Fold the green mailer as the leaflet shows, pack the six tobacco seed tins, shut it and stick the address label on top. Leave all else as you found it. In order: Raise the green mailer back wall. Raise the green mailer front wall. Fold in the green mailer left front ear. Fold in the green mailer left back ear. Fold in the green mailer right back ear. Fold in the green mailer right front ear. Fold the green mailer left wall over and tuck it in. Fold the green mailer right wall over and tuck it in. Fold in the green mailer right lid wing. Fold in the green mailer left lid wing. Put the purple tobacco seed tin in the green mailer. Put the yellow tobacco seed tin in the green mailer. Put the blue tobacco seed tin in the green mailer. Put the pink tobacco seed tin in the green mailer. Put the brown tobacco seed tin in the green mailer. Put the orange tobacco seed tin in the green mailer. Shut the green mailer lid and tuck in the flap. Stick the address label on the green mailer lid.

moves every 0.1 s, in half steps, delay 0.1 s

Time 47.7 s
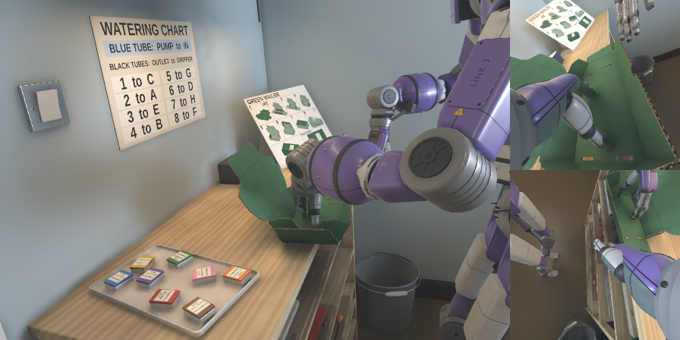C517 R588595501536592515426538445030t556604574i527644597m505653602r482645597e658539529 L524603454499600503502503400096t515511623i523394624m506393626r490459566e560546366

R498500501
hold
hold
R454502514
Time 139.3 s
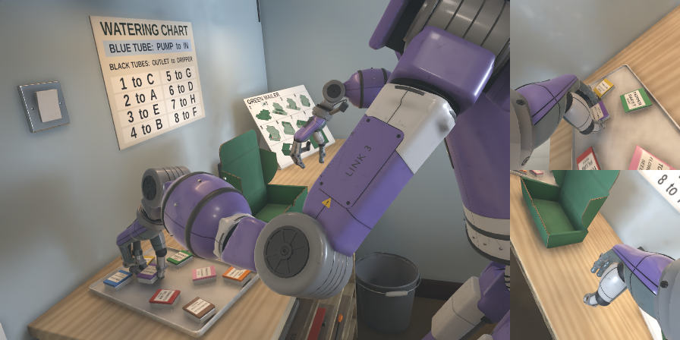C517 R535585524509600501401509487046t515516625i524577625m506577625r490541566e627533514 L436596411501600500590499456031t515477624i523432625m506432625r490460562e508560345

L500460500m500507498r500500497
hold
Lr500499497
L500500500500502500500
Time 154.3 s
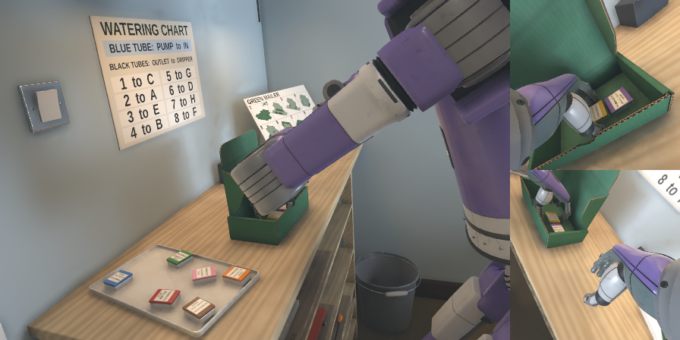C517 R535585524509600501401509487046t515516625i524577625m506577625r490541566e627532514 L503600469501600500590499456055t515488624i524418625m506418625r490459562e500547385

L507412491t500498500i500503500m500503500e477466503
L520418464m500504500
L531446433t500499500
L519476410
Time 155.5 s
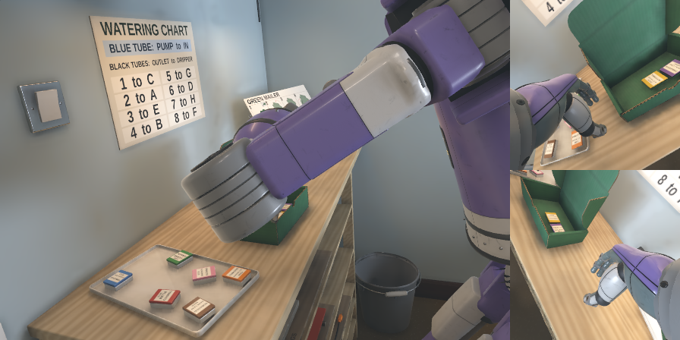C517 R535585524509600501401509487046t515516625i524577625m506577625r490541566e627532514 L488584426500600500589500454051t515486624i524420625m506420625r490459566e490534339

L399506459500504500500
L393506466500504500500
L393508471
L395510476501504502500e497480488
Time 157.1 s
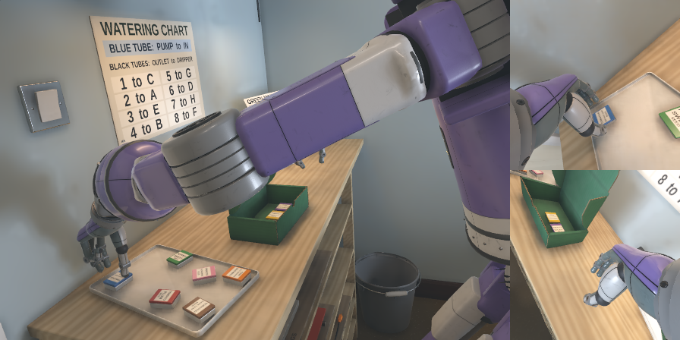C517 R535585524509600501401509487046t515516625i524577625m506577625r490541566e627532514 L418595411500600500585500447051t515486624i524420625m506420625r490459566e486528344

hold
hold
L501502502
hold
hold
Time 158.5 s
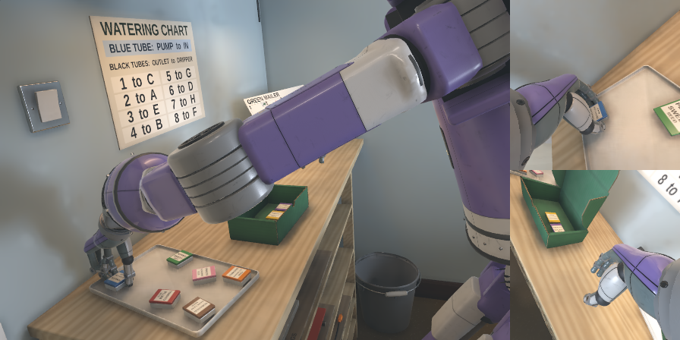C517 R535585524509600501401509487046t515516625i524577625m506577625r490541566e627532514 L419602412501600500585499448035t515479625i524430625m506429625r490459566e487531346

Lt500501500i500499500m500504500
L500498500t500496499i499501499m500501499
L500490500t500490498i499504499m500502499r500500498
L500474500t501485497i499507499m500504499r500500497
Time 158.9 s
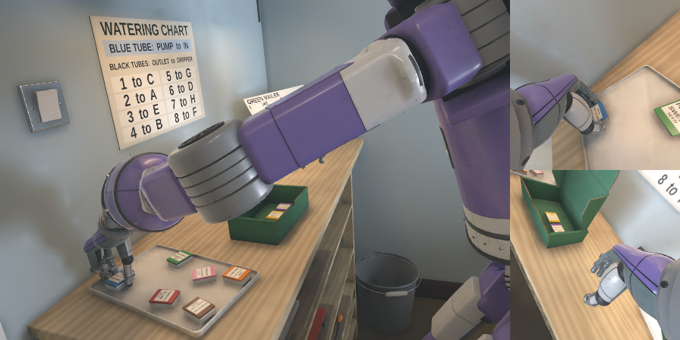C517 R535585524509600501401509487046t515516625i524577625m506577625r490541566e627532514 L419601412501600500585499448032t515478624i523431625m506431625r490459566e487531345

L500454500m500505499
L500444500i499508498m500506498r500500497
L500460500m500507498r500500497
L500484500
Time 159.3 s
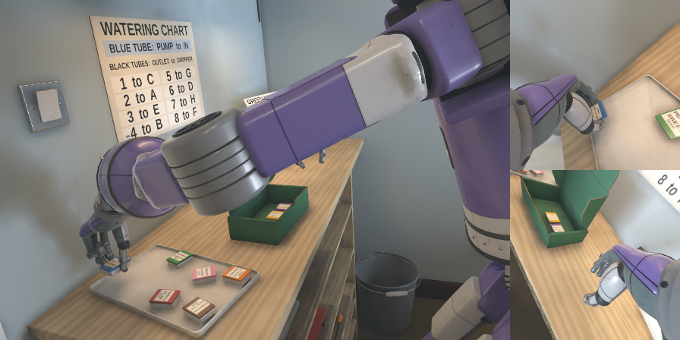C517 R535585524509600501401509487046t515516625i524577625m506577625r490541566e627532514 L419591412500600500585500448031t515477624i523432625m507431625r490459561e486527343

Lt501487497m499506498r500499497
hold
hold
Lr500499497
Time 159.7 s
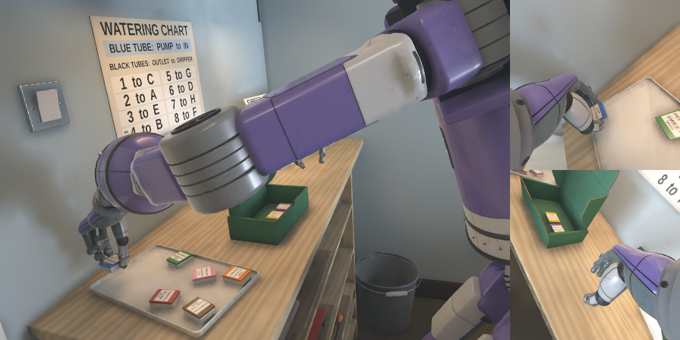C517 R535585524509600501401509487046t515516625i524577625m506577625r490541566e627532514 L419591412501600500585500448031t515477624i523432625m506431625r490458558e486527343

hold
L499498498
hold
hold
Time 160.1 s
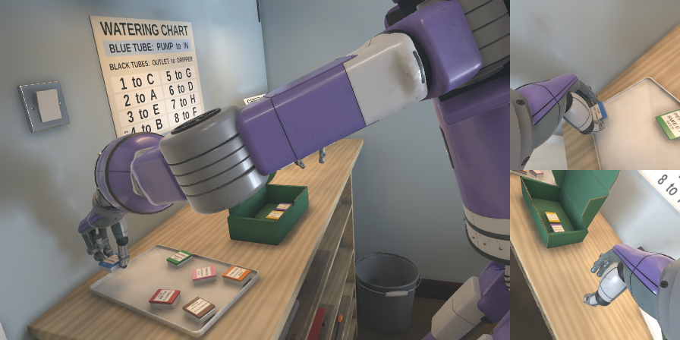C517 R535585524509600501401509487046t515516625i524577625m506577625r490541566e627532514 L419591411501600500585499448031t515477624i523432625m506431625r490457556e486526342

hold
L526472522500498500500e497482493
L555446540
L586446545500496500500
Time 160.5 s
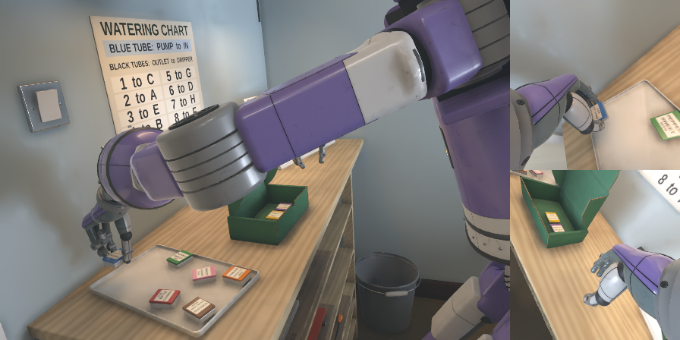C517 R535585524509600501401509487046t515516625i524577625m506577625r490541566e627532514 L424585416500600500586500449031t515477624i523432625m506431625r490457556e486524341

L601472536
L611484528500496500500
L614490520
L615496517499498498500e506506489
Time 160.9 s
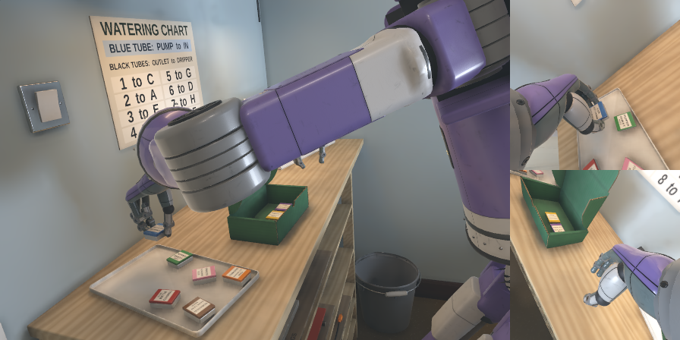C517 R535585524509600501401509487046t515516625i524577625m506577625r490541566e627532514 L450581422500600500587500451031t515477624i523432625m506431625r490457556e488525336

L617498517499498498500e503506497
L616498513499496498500e502512504
L619500511e503520512
L620500513499498498500e501524523
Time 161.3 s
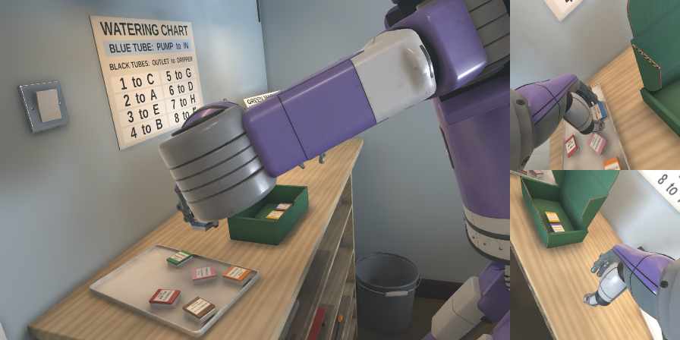C517 R535585524509600501401509487046t515516625i524577625m506577625r490541566e627532514 L474580425500600500588500453031t515477624i523432625m506431625r490457556e488527336

L615500517499496498500e499528539
L616500524e498534559
L614500535499498498500e500538578
L603502555499498498500e503540602
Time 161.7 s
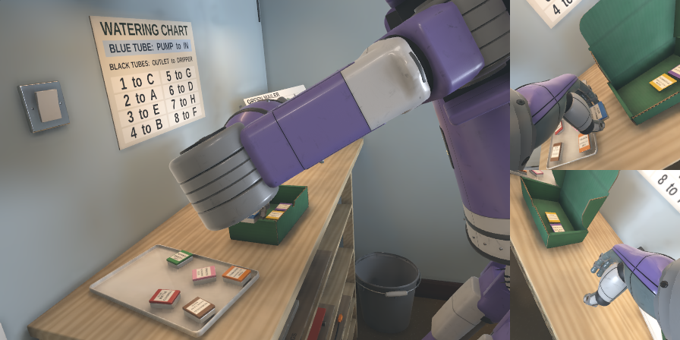C517 R535585524509600501401509487046t515516625i524577625m506577625r490541566e627532514 L495580429500600500589500455031t515477624i523432625m506431625r490457556e488534347

L582500574498498501500e508534620
L537498591498498501500e510518613
L496502601e510502593
L460522588e507498560
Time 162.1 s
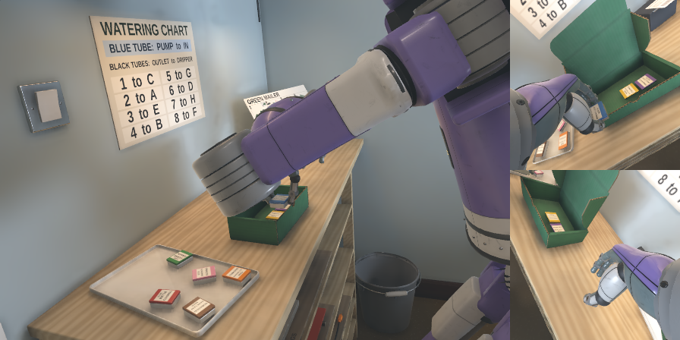C517 R535585524509600501401509487046t515516625i524577625m506577625r490541566e627532514 L505580447500600499590499457031t515477624i523432625m506431625r490458556e490538371

L446548568e508506531
L459582536e514524507
L478600515e520536496
L494582500e518532491
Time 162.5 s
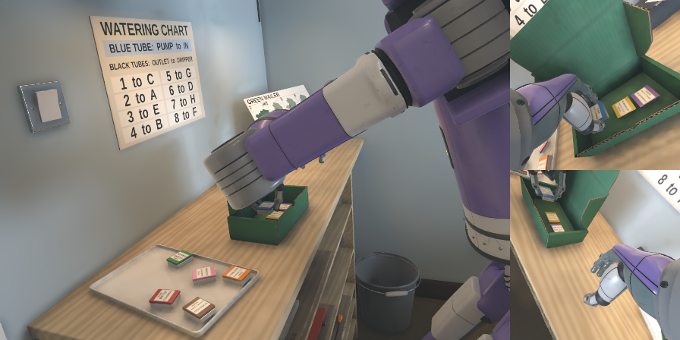C517 R535585524509600501401509487046t515516625i524577625m506577625r490541566e627532514 L497595457501600499590499457031t515477624i523432625m506431625r490458556e493542375

L497550499e510520494
L497522499
hold
hold
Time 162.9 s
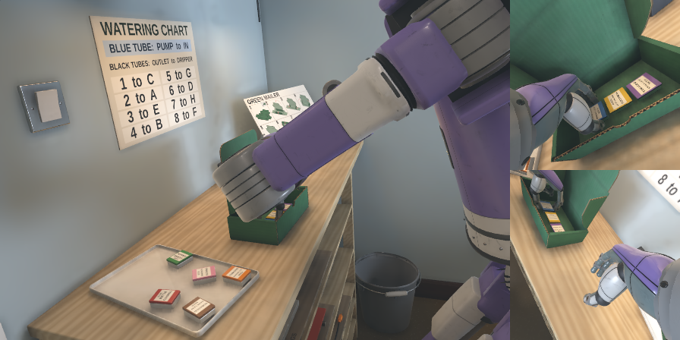C517 R535585524509600501401509487046t515516625i524577625m506577625r490541566e627532514 L497602457500600500590500456031t515477624i523432625m506431625r490457556e495545374

hold
L500502500t500493499i500503499m500503499
Lt500499500i500501500m500501500
L500502500t500501500i500499500m500499500
Lt500502500i500498500m500498500
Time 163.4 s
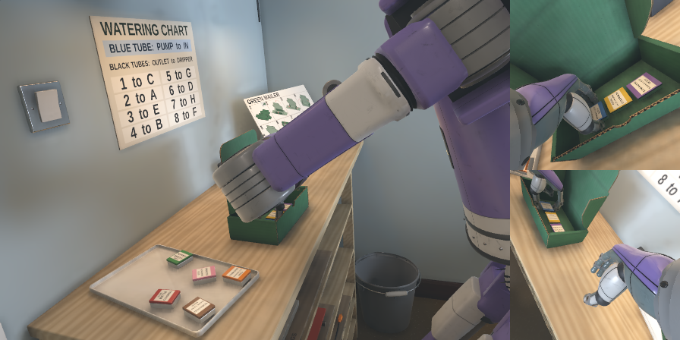C517 R535585524509600501401509487046t515516625i524577625m506577625r490541566e627532514 L497602457500600500590500456033t515479624i523431625m506431625r490458556e495545374

Lt500502500i500497500m500498500
Lt500503500i500497500m500497500
Lt500508500i500490500m500492500r500501504
L500500500t500509500i500489500r500501505
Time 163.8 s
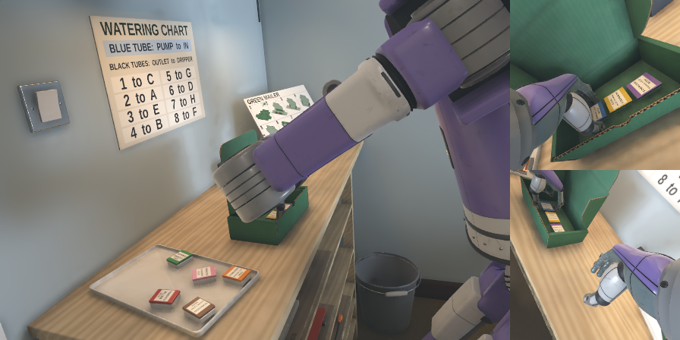C517 R535585524509600501401509487046t515516625i524577625m506577625r490541566e627532514 L497602457500600500590500456040t515482624i523427625m506427625r490458557e495545374

L500488500t500508500i500489500m500494500r500501505
L500470500t500501500i500493500m500496500r500501505
L504436498i501500500m500499500r500501505
L510414492i500503500e481466501
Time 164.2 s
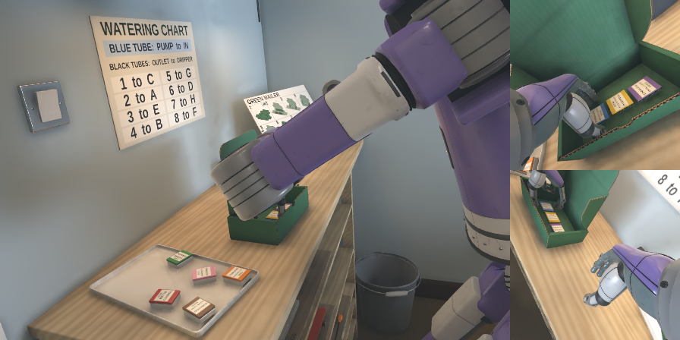C517 R535585524509600501401509487046t515516625i524577625m506577625r490541566e627533514 L497595457500600500590500456054t515487624i524417625m506420625r490460564e493543374

L532422472i500504500e484472492
L550446449t500499500r500500501e489490479
L546474423e492502454
L527494409499502498500e492502428
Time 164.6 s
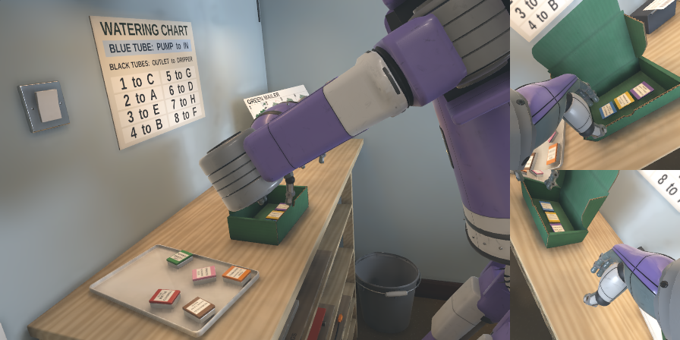C517 R535585524509600501401509487046t515516625i524577625m506577625r490541566e627533514 L505583447500600500590500456051t515486624i524420625m506420625r490460566e490540369

L498504410499512498500e490488402
L473504418497524499500e490470385
L458504429498532501500e494458379
L452504435500536500500e502452380
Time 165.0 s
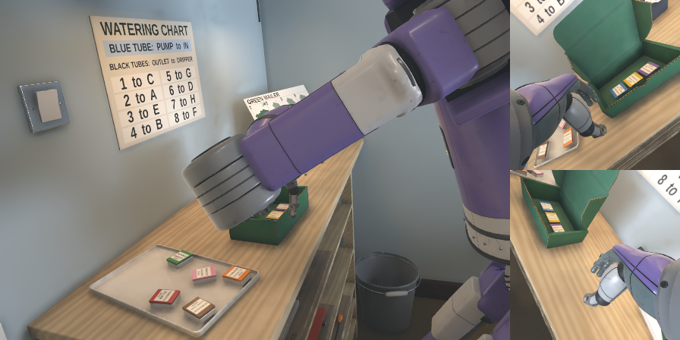C517 R535585524509600501401509487046t515516625i524577625m506577625r490541566e627532514 L501583429500600500582500443051t515486624i524420625m506420625r490460566e489534347

L448506441499538498500e512450387
L442504448499538498500e519450399
L437508452500538500500e523450415
L434512456500536500500
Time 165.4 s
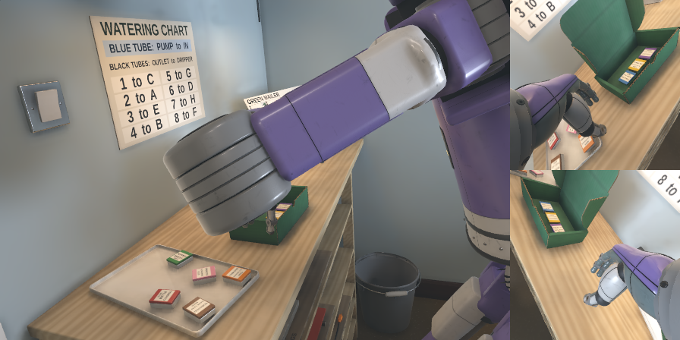C517 R535585524509600501401509487046t515516625i524577625m506577625r490541566e627532514 L489585418500600499563499423051t515486624i524420625m506420625r490460566e492524325

L432512461500536500500
L431516468502536499500
L428520473502538499500
L430526477500538500500
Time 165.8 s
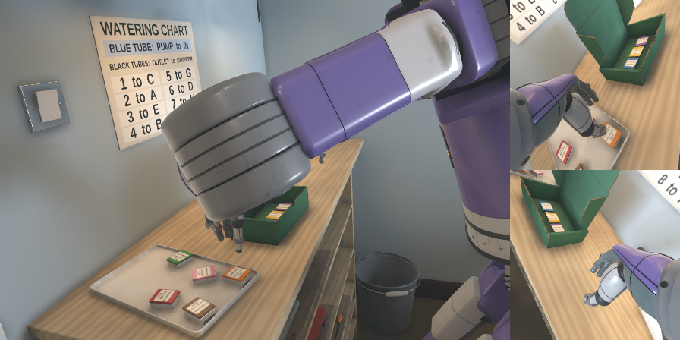C517 R535585524509600501401509487046t515516625i524577625m506577625r490541566e627532514 L474588411501600499540499408051t515486624i524420625m506420625r490460566e494517318

L437536485500536500500
L448544489500534500500
L470530495501522502500
L490512497
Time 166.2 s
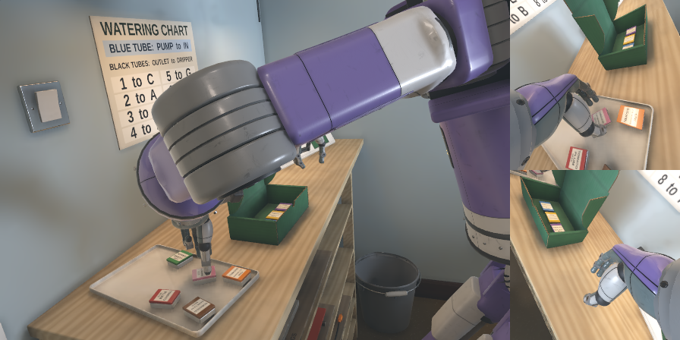C517 R535585524509600501401509487046t515516625i524577625m506577625r490541566e627532514 L463596408500600499519499402051t515486624i524420625m506420625r490460566e492516322

L500502500500502500500
hold
hold
L500512500t500497500i500503500m500502500
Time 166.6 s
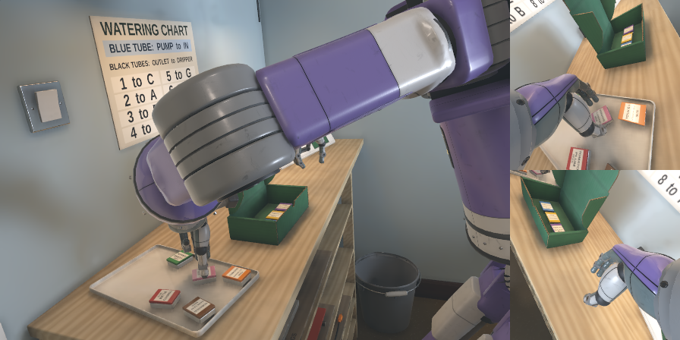C517 R535585524509600501401509487046t515516625i524577625m506577625r490541566e627532514 L464596408500600499518499402051t515486624i524420625m506420625r490460566e492517322

L499522498t500495500i500505500m500505500
L499528498
L499524498t500496500i500505500m500505500
L500516500t500496500i500505500m500505500
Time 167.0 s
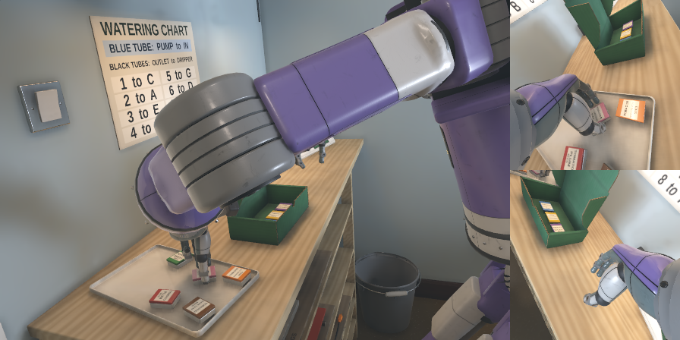C517 R535585524509600501401509487046t515516625i524577625m506577625r490541566e627532514 L463601408500600499518499402041t515481624i524426625m506426625r490460566e492519323

Lt500496500i500505500
Lt500496500i500505500m500505500
Lt500496500i500505500m500504500
Lt500501500i500499500m500502500
L500498500t500495499i500501500
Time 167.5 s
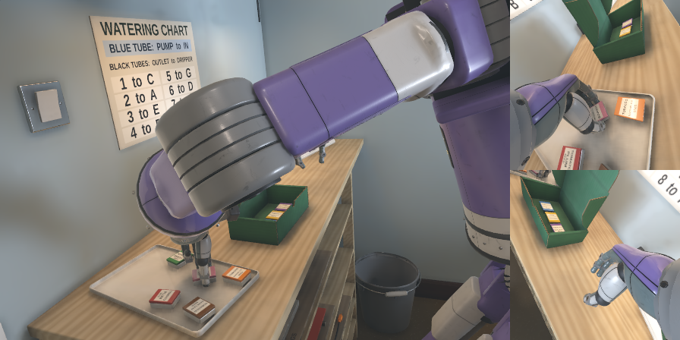C517 R535585524509600501401509487046t515516625i524577625m506577625r490541566e627532514 L463602408500600499518499402033t515479625i524431626m506431625r490460566e492520324

L500488500t501489498i499503499m500503499r500500497
L500474500t501485497i499506499m500505498e498482494
L500454500t501487497r500500497e500472489
L500442500t501487497i500508498m500507498r500500497
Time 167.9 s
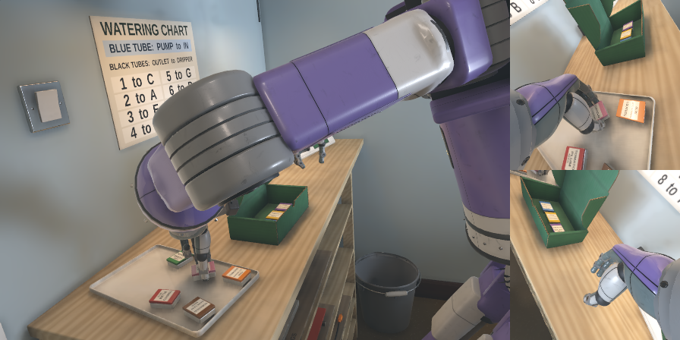C517 R535585524509600501401509487046t515516625i524577625m506577625r490541566e627532514 L463594408500600499519499402031t515476624i523430626m506430625r490460563e492516322

L499458498
Li499508498r500500497
L500500500r500499497
hold
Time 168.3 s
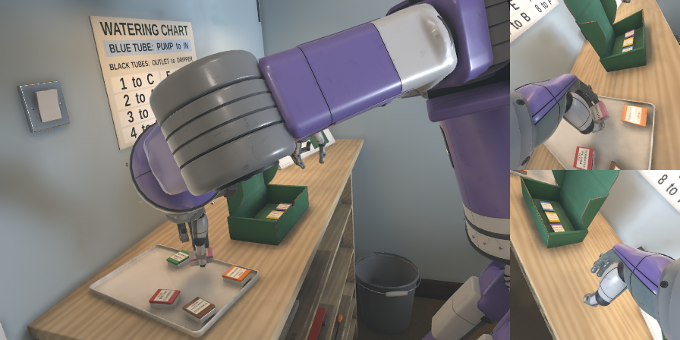C517 R535585524509600501401509487046t515516625i524577625m506577625r490541566e627532514 L463591408500600499518499402031t515476624i524431625m506431625r490459560e492514321

L504498500500496500500r500499497
L530482494500484500500
L557464492500470500500
L572460503500462500500r500499499
